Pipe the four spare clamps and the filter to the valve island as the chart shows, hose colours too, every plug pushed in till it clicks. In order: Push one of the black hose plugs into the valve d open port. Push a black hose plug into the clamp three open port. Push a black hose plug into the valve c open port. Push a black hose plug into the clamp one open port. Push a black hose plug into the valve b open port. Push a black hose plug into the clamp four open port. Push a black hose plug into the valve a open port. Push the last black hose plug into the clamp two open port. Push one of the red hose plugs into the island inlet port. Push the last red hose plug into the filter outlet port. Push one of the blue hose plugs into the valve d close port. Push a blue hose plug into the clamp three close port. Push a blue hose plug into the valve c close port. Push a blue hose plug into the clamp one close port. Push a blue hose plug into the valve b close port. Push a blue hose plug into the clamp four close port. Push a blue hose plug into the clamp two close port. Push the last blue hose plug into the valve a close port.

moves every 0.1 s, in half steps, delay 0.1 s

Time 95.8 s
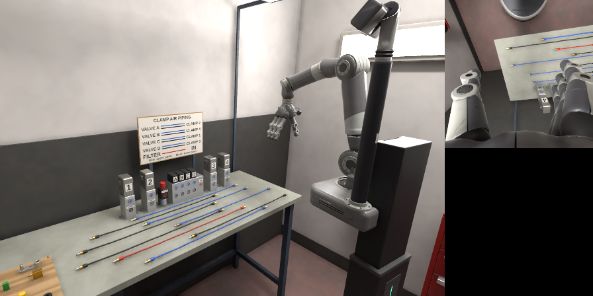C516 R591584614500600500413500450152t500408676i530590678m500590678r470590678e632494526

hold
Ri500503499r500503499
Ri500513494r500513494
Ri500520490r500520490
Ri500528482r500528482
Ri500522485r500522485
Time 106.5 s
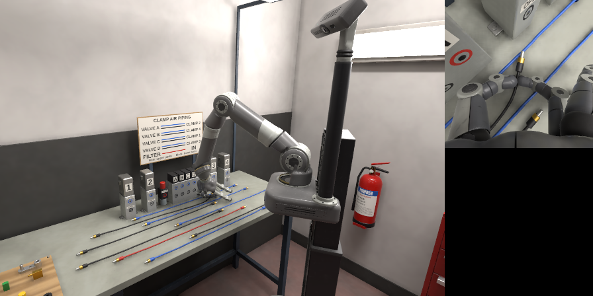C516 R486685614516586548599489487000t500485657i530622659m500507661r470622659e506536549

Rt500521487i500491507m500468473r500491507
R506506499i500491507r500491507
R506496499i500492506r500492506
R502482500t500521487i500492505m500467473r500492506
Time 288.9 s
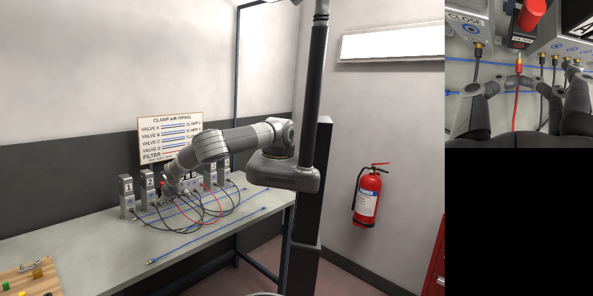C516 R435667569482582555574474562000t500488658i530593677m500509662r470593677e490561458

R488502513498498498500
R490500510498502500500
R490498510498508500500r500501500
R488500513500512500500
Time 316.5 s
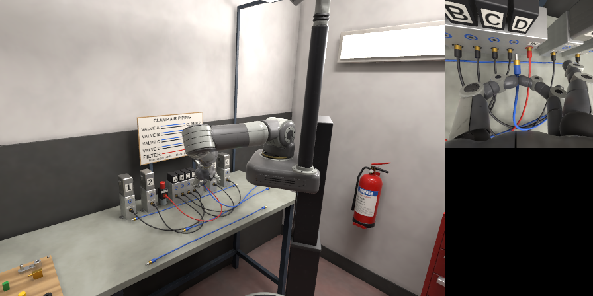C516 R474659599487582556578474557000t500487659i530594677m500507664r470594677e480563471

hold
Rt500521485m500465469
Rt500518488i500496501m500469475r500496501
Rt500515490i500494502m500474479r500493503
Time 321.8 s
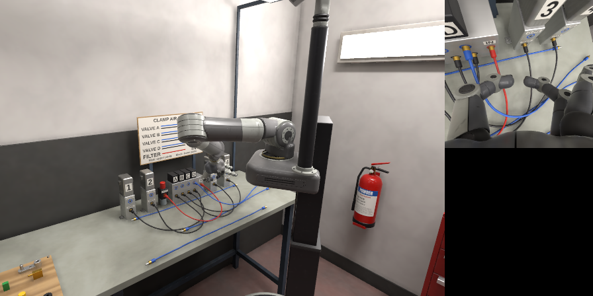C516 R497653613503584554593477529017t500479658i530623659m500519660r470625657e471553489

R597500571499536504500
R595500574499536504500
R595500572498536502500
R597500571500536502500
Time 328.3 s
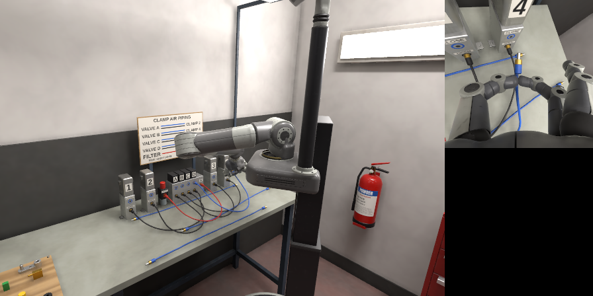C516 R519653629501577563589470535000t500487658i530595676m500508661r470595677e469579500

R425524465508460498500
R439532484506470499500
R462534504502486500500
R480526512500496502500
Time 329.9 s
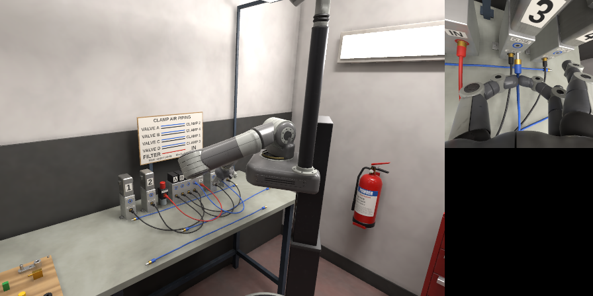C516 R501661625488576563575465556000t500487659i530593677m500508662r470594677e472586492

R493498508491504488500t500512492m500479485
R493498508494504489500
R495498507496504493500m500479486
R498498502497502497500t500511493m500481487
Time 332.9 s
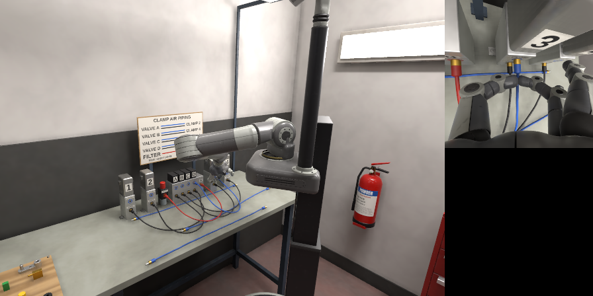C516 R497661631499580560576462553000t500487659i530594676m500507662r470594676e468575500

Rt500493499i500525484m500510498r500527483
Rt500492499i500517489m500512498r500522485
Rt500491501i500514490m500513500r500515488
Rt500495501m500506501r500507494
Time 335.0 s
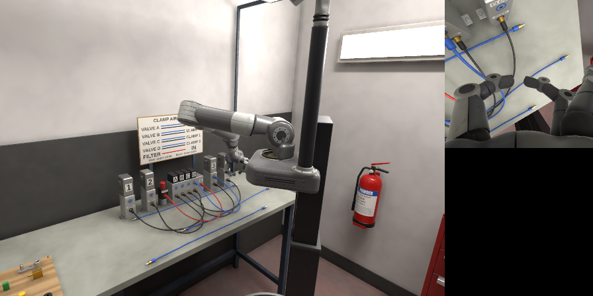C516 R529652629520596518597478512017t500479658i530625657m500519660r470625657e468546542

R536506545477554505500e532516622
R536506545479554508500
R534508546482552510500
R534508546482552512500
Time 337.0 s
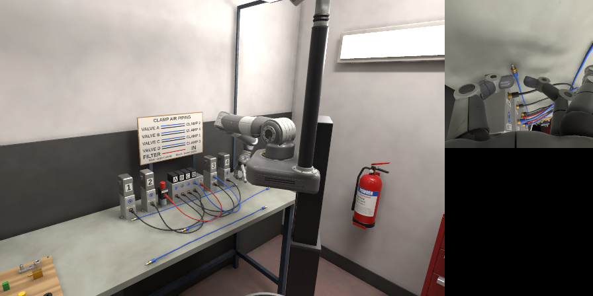C516 R530677660472592472547487413017t500479658i530625657m500519660r470625657e506569603

R487538499m500501500
R495530497502502500500
R498520498
R498510498
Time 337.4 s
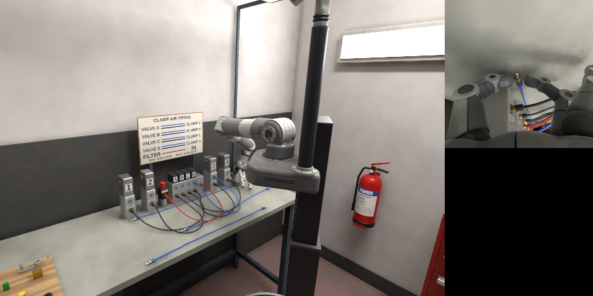C516 R527684660472592472546488412019t500478657i530625657m500520660r470625657e506573602

hold
hold
Rt500503502m500496500
Rm500495500
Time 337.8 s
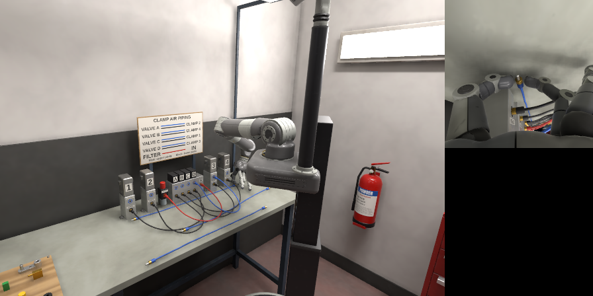C516 R527685660472592473546489412018t500479656i530625657m500520660r470625657e505573602

Rt500503502m500495500
Rt500503501m500495500
Rm500495500
Rt500502501m500495500
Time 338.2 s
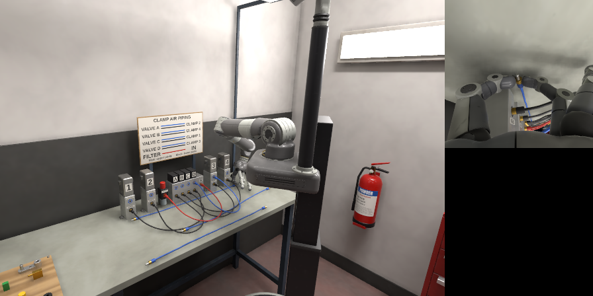C516 R527685660472592473546489412009t500483657i530625657m500515661r470625657e505573602

Rt500500499i500499501m500496498r500499501
Rt500505497i500495505m500487492r500495505
R502506498498500500500t500510494i500493506m500480486r500493506
Rt500512494i500493506m500478485r500493506
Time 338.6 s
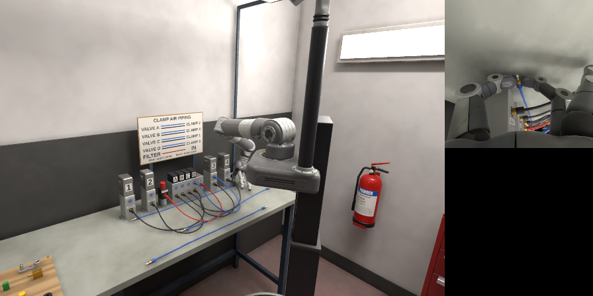C516 R527685660472592473546488412007t500483656i530621660m500513660r470621660e506573602

Rt500513494i500492506m500477485r500492506
Ri500492506r500492506
Ri500492506r500492506
Ri500492505r500492505
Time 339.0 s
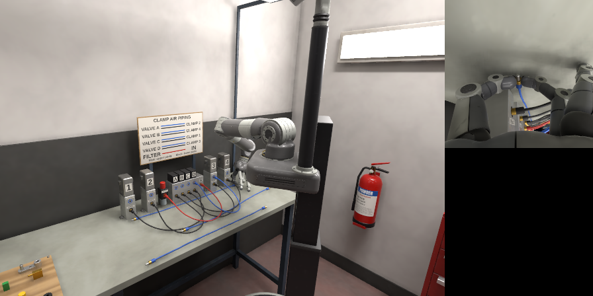C516 R527685660472592473546488412007t500484656i530614666m500514660r470612667e506573602

Ri500492505r500492505
R502502500i500492505r500493504
R516500507i500492505r500492504e509506504
R534496515e521504512
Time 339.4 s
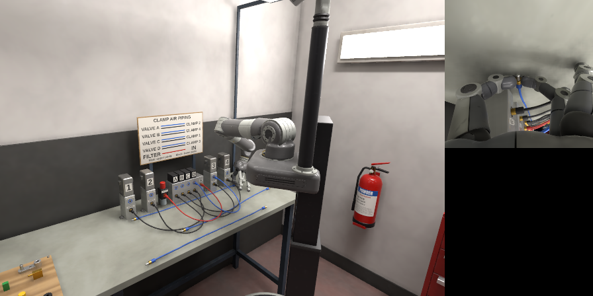C516 R529685660473592472546487412006t500484656i530610668m500513661r470603672e507574603

R556494521i500492505m500477484r500494503e538502525
R572494523i500492505r500494503e549502530
R579496524i500492505e556504531
R580500522
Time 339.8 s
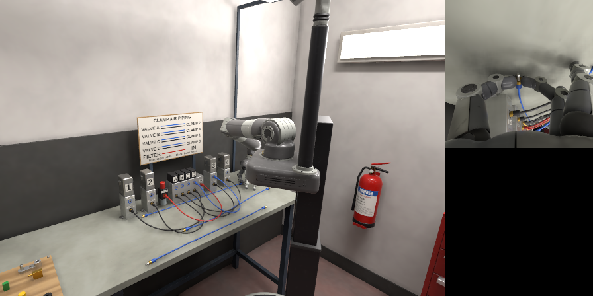C516 R543683665472592472546487412006t500484656i530603673m500513661r470596676e517575609

R580502520
R580502520i500497501
R572506521502502502500
R560508522
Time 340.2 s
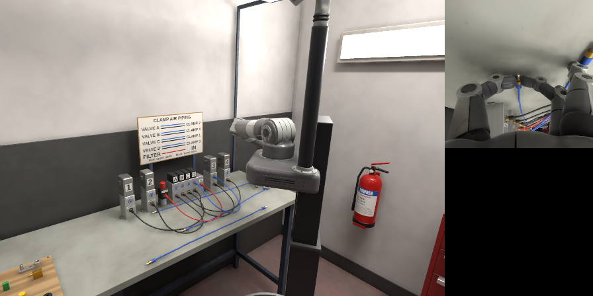C516 R560684670472592472545486412006t500484656i530603673m500513661r470595676e531577615

R545508519t500512494i500494503m500476484
R532510514t500509495i500495503m500482488
R516508507t500503499i500497501m500493497
Rt500499500i500499501m500501500
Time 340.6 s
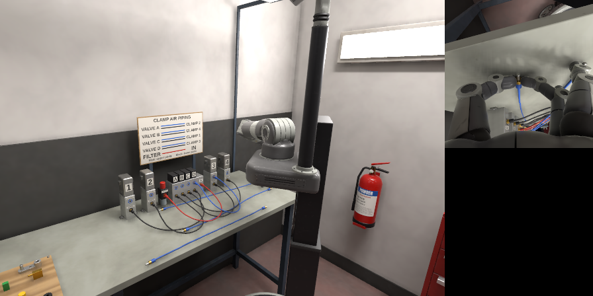C516 R567684673472592471544485411006t500483657i530605671m500513661r470595676e539579617

Rt500498500m500502500
Rt500496500m500504500
Rt500495500m500505500
Ri500505497m500506499r500514492
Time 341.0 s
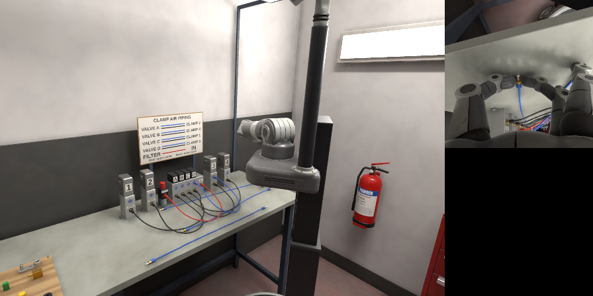C516 R567684673473592471544486412013t500481657i530607670m500516661r470595676e539579617

Rt500496501i500512491r500517491
Ri500512491r500517490
Rt500497502i500512491m500501500r500516489
R500502500502498500500t500496503i500510492r500513490
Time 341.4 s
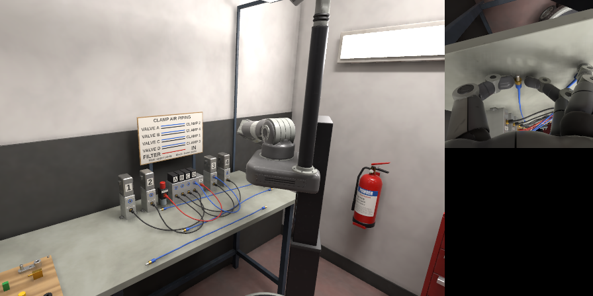C516 R567685673472592473545488412019t500479656i530619662m500521660r470613666e539578617

R496500499504498491500i500506495r500511491
R491498496509496484500t500496503i500502498
R487496495512494479500e423498475
R486494493511494475500t500497502
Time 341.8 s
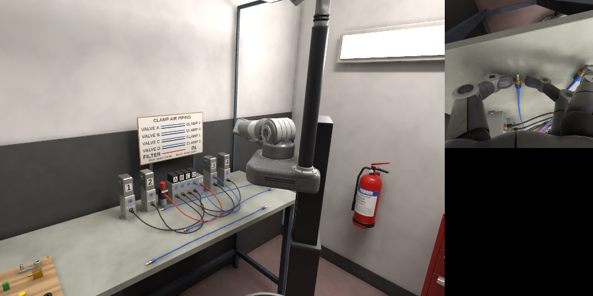C516 R567684672482596478547488412021t500476658i530624657m500521660r470624658e528577613

R489492494513496475500t500499501
R491490494513494475500t500501499
R491492494513494475500t500502499
R489492494513494475500
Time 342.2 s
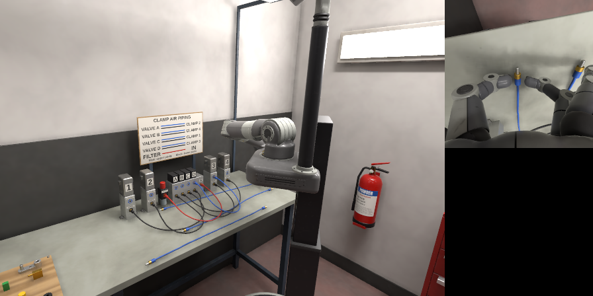C516 R565683671502599487548488413022t500475659i530625657m500521660r470624657e511578605

R489494494513496477500
R489496494513494477500
R491500494513494475500
R491500494513496475500
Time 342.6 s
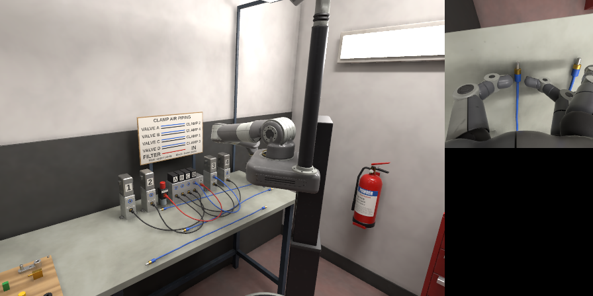C516 R563682670520598498549488414021t500476658i530625657m500521660r470624657e497582594

R491502494513494477500e454544438
R491502494513494477500
R491500494513496475500
R491500494513494477500
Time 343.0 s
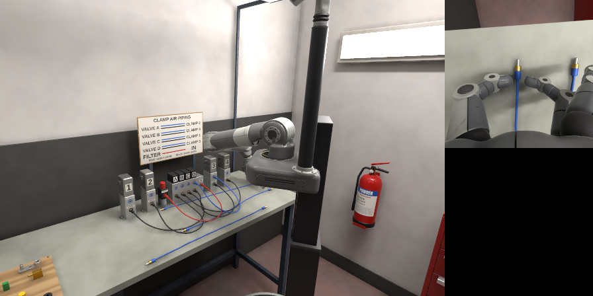C516 R561682669537592508550487414021t500476658i530625657m500521660r470624657e488592580

R491502496514494479500
R493502495511496483500
R495500497506498491500
hold
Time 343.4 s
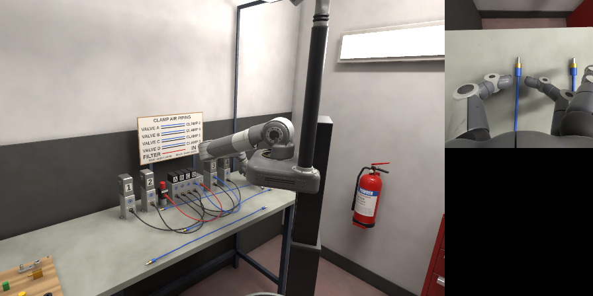C516 R560682668548586517552488415021t500476658i530625657m500521660r470624657e485599570

hold
hold
Rt500503498i500498501m500496498r500499501
Rt500502500i500501500m500498500r500501500
Rt500504498i500498502m500494497r500498502
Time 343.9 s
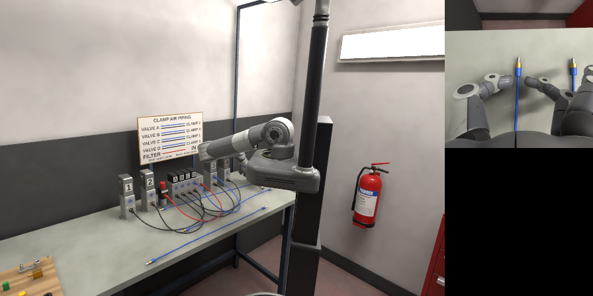C516 R560682668548586517551488415017t500478657i530623658m500519659r470624657e485599570

Rt500501500i500502499m500500501r500500499
Rt500502499i500498502m500496499r500498501
Rt500500501i500501499m500502502r500504496
Rm500502501r500503497
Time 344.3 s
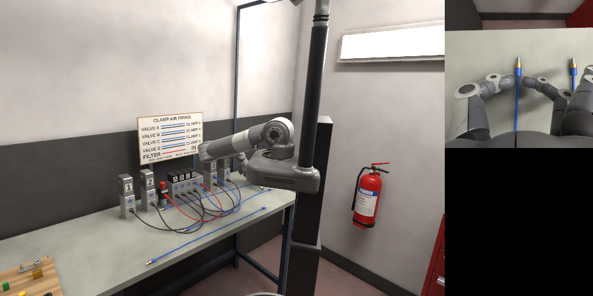C516 R560682668548586517551488415013t500480657i530623658m500516659r470619662e485599570

Rr500503497
R500502500r500503497
R500506498498494500500r500503497
R499510496498490500500r500503497
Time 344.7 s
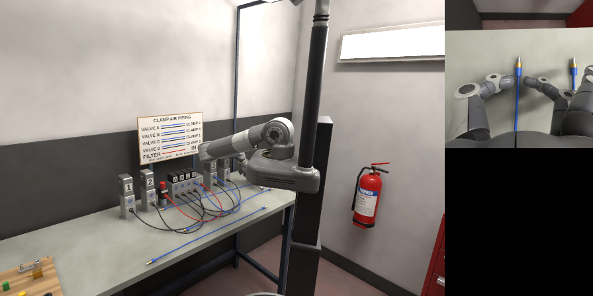C516 R560682668548586517553487416016t500479658i530625657m500519660r470618663e485599570

R499510496498488502500
R499510496498488502500r500503497
R498510498498488502500
R500510498498490502500r500505496
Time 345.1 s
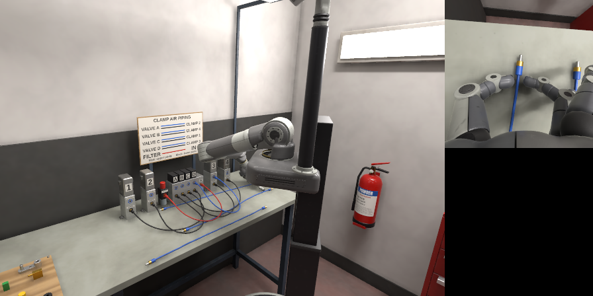C516 R560684668545587521561487422016t500480658i530625657m500519660r470616665e484599569

Rt500499500r500506495
Rr500507494
R500508498t500504501m500495500r500507494
hold
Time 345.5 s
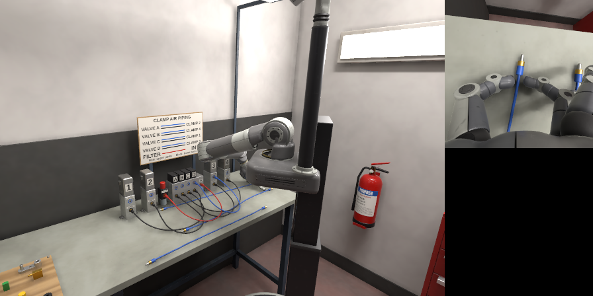C516 R560685668543587522563488423014t500480656i530625657m500518660r470620661e484599569

Rm500495500
Rt500503501m500495500
Rm500495500
Rt500502501m500495500
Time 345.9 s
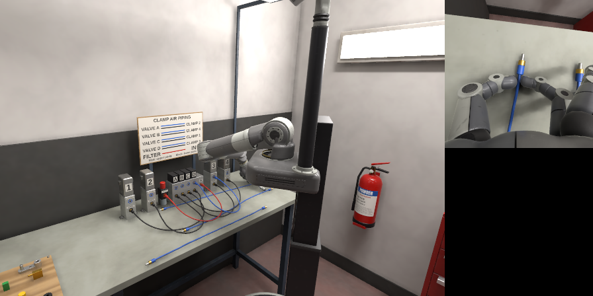C516 R559685668543588522563488423003t500485657i530625657m500512660r470625657e484599569

Rt500502501m500495500
Rt500503501m500495500
R503506497t500503501m500494500
Rt500499501m500498499
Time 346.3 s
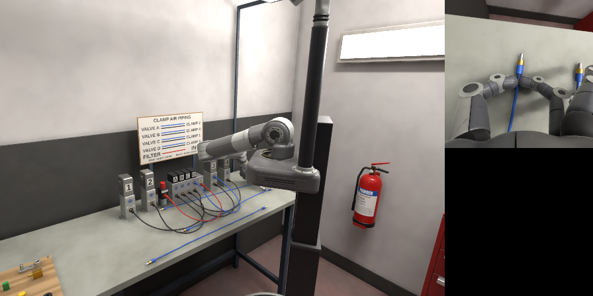C516 R559685668543588522563488423000t500486657i530625657m500509661r470625657e484598569

Rt500507496i500496503m500486491r500498502
Rt500515491i500493506m500474481r500495504
Rt500521486i500493506m500467472r500491508
Ri500492506r500492507
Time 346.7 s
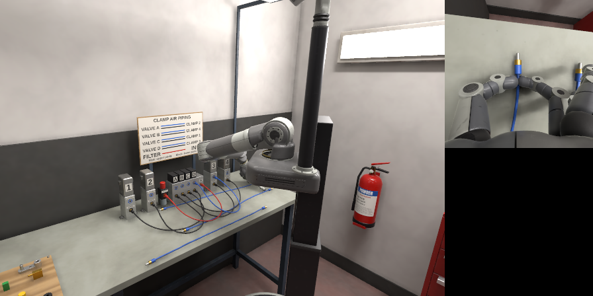C516 R559685668543588522563488423000t500487657i530619661m500508660r470620661e484598569

R502500500i500492506m500468473r500492506
R504488499i500492506r500492506e500498500
R509472506i500492505m500467473r500493505e499490506
R517460515i500492505r500497502e502478518
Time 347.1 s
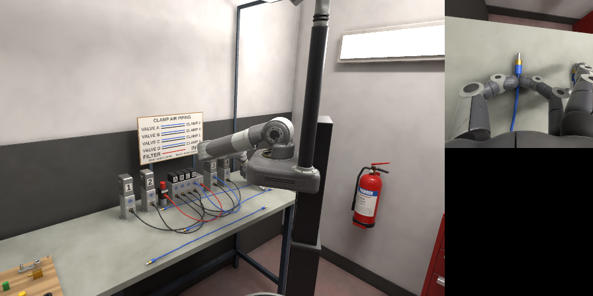C516 R560682668544587521563487423000t500487657i530610668m500508661r470609670e484597570

R525456519t500518488i500492505m500471477r500499501e505474525
R525458521t500515491i500492505m500475482r500498501e508476527
R519472514t500512493i500492504m500479486r500498501e507484521
R508488507t500510495i500491504m500482489r500499500e502494508
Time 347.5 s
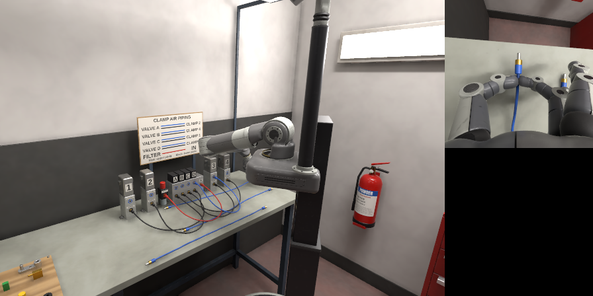C516 R565673672543588521563488423000t500487658i530601674m500508661r470605672e485592575

Ri500494503m500482488r500498501e500500502
Rt500510494i500495502m500481487r500498501
Rr500497502
Ri500499500
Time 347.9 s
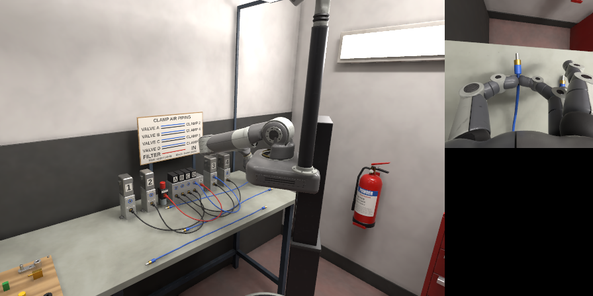C516 R565673672543588521563488423000t500487658i530593677m500508662r470603673e485592575

hold
Rr500501499
R512490510
R532476526
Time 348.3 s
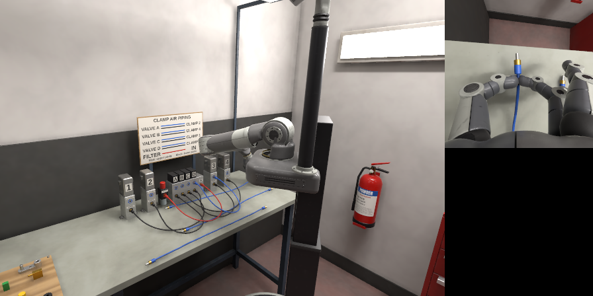C516 R566672673544587521563487423000t500487658i530594676m500508662r470602674e485592576

R554462544r500498501
R571448556e545470568
R576436561t500512494i500501500m500480486e552466571
R574426558t500510494m500481487r500498501e553458568
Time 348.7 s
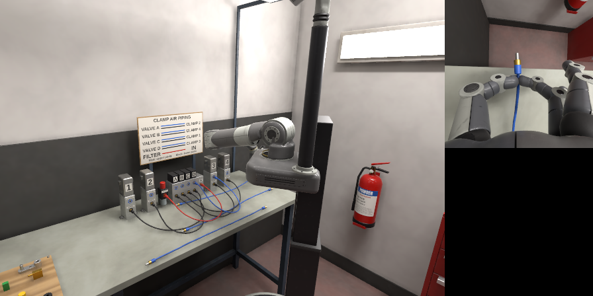C516 R581661685544588521563487423000t500487658i530594676m500508662r470601674e495585590

R571418554e554454562
R566412551e552450554
R561408546r500499500e551448548
R556402543502498500500e548444541
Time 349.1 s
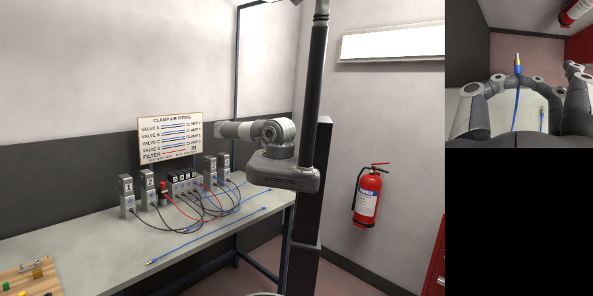C516 R596642697543588521563487423000t500487658i530595676m500508662r470599675e507574603

R551398540r500498500e551440540
R548396535r500497501e550440534
R544392532r500496501e549442528
R539390529500498500500e550440524
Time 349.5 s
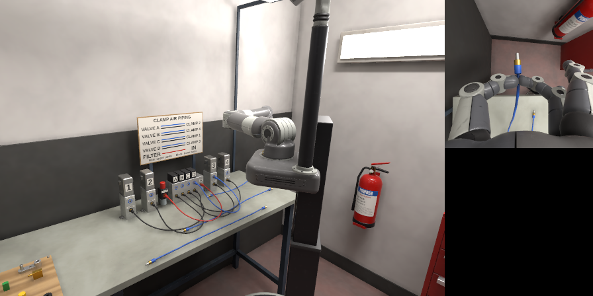C516 R607619705543588521563488423000t500487658i530595676m500508662r470596676e518561610

R532386524e547438519
R528384518502498500500e544440515
R519382512502496500500e537436509
R511380506e533436503
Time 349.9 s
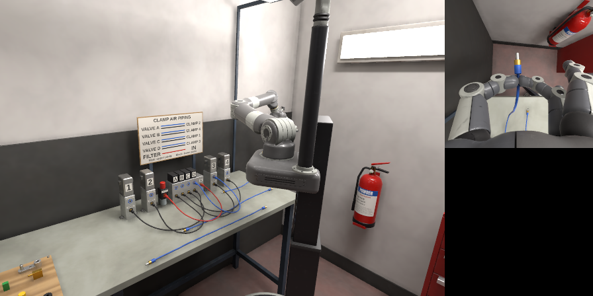C516 R613593709543587523565488425000t500487658i530595676m500508662r470594676e527547613

R502378500500496500500e528436496
R494380491e521438492
R483382485500496502500e511438485
R475384479500494500500t500513492m500478484r500501500
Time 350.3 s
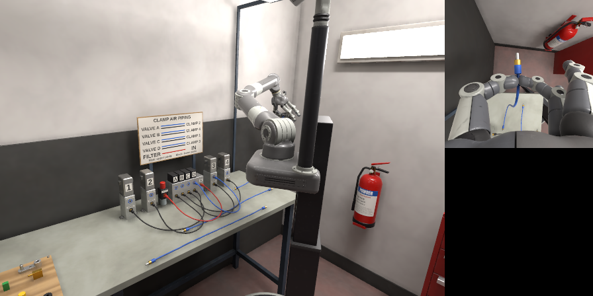C516 R612565708542588524567488427000t500487658i530595676m500508662r470594676e532533611

R470386474500494500500t500515491m500475481
R463390471500494500500t500516489m500472478
R458392466498492500500t500518488m500469475
R451396463498492500500t500520486m500467472e491448469
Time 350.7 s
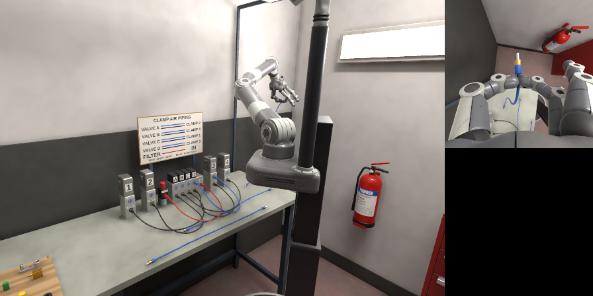C516 R604540701541587527571488431000t500488658i530595676m500508662r470595676e530518604

R447406460498490500500t500521485m500466470e482454465
R440418458498488500500e475454458
R440432458500488502500m500465471e468460458
R445448461500488502500
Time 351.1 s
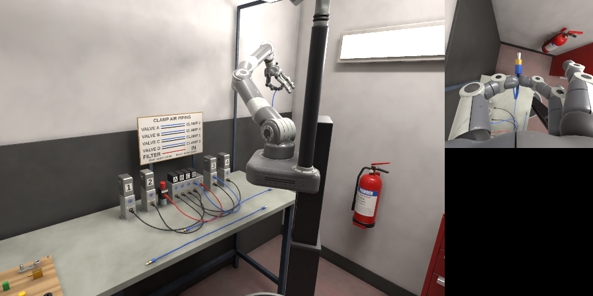C516 R591521692538587530577488437000t500487658i530595676m500508662r470595676e524509595

R455462469498490500500
R462472475498492500500t500522484
R476484485498496500500m500465470
R491494494t500520486i500499500m500468473r500499501
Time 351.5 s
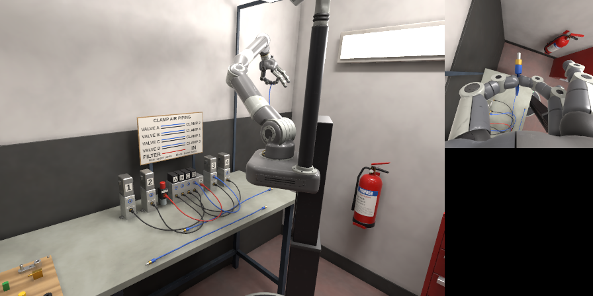C516 R583515687536587533580488442000t500487658i530595676m500508662r470595676e518504588

Rt500522484m500465470
R500502502498500500500
hold
hold
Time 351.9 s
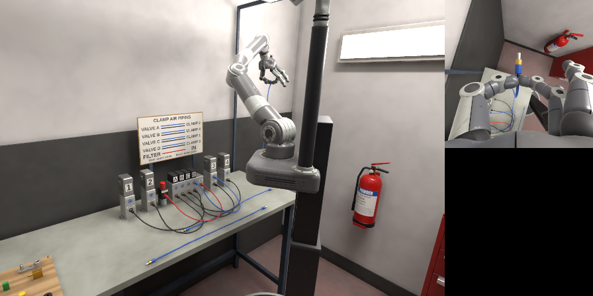C516 R582515687536588532580488442000t500487658i530594677m500508662r470594677e519504589

hold
hold
hold
hold
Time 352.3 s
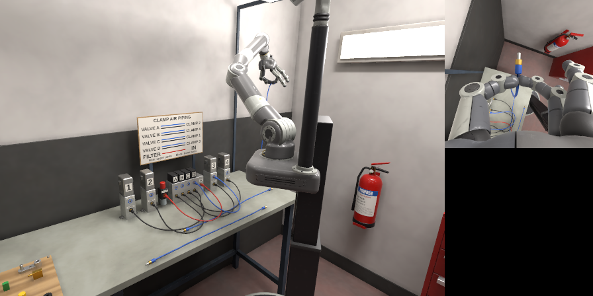C516 R582515687536588532580488442000t500487658i530594677m500508662r470594677e519504589

hold
hold
hold
hold
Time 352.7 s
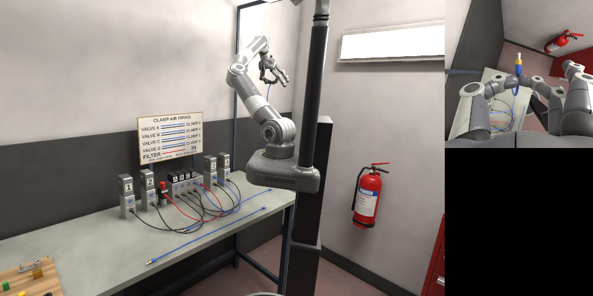C516 R582515687536588532580488442000t500487658i530594677m500508662r470594677e519504589

hold
hold
hold
hold
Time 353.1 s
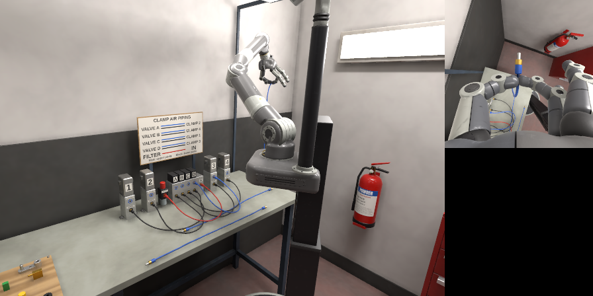C516 R582515687536588532580488442000t500487658i530594677m500508662r470594677e519504589

hold
hold
hold
hold
